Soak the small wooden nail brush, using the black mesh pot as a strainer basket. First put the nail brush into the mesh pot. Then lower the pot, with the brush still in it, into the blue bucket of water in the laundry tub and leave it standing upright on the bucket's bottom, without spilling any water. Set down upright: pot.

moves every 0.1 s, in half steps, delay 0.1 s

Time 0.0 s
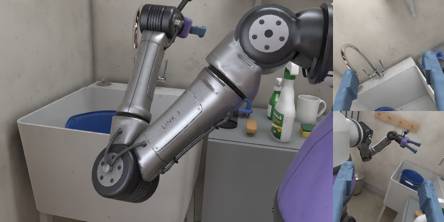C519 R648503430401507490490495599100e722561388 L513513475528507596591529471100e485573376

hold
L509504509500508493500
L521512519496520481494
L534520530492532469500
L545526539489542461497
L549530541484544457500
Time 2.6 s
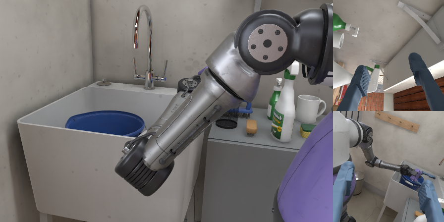C519 R648503430401507490490495599100e722561388 L559550505567483573442427536063e487574394

L525534497446484472500e403370557
L524536495445480475500e429368572
L518544495442476480500e464398570
L516548488440472484500
L519552482439472487500
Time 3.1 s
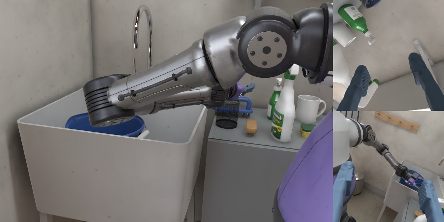C519 R648503430401507490490495599100e722561388 L566560503549512587420466550063e473547410

L523552477439472489500
L524554471438470495500
L523554464438470499500
L523554457438470502500
L522552455442474504500
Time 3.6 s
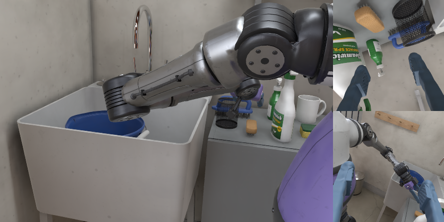C519 R648503430401507490490495599100e722561388 L572575494526558577406496535063e483553423

L517544458449480507500
L511532468463486507500
L503516483483492504500
L499504496
hold
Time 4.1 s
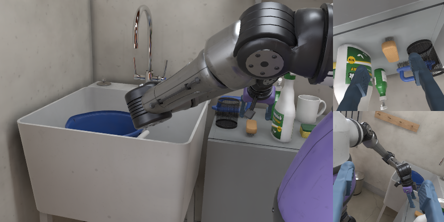C519 R648503430401507490490495599100e722561388 L574582487515578561403500525063e492558429

hold
L504520517500500500496
L506540533500500500494e510506503
L508556543
L510560549500500500495
L512562548
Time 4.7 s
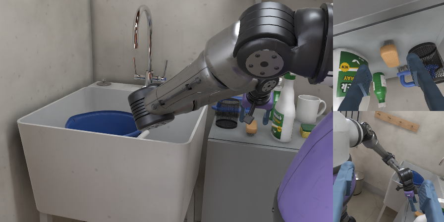C519 R648503430401507490490495599100e722561388 L576591495515578561403500525055e496561429

L510556545
L508544531
L505528521
L503514510
L501504504
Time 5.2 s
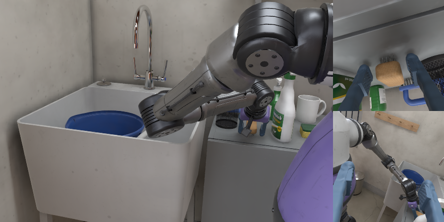C519 R648503430401507490490495599100e722561388 L578603504515578561403500525055e501564430

hold
L500498500500500500460
L500498500500500500460
L500500500500500500460
L500500500502500499460
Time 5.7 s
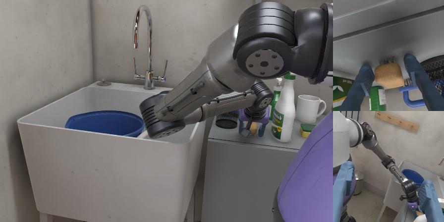C519 R648503430401507490490495599100e722561388 L578603504515578561403500525035e501564430

L500500500500500500490
L500500500500500500490
L500500500500500500490
hold
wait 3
L498480504504512512500
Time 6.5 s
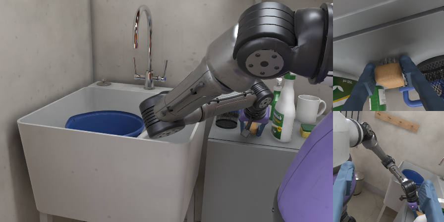C519 R648503430401507490490495599100e722561388 L578603504515578561403500525034e501564430

L495462506506524525500
L494460509508536539500
L494468512508542546500
L494472516506546550500
L494474519504546551500
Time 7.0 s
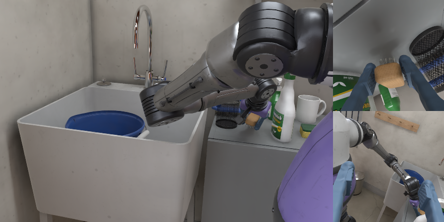C519 R648503430401507490490495599100e722561388 L577594506509578562419469550034e501556437

L496472518504546551500e509458533
L497470517503546549500
L497464517501546550500
L500456514501548550500
L500446510499546550500
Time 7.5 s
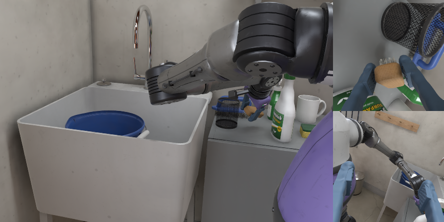C519 R648503430401507490490495599100e722561388 L576586511498578562471440575034e503545446

L497440510499546550500
L490436514497546551500
L484434519494546551500
L472436527491546550500
L464442535491546550500
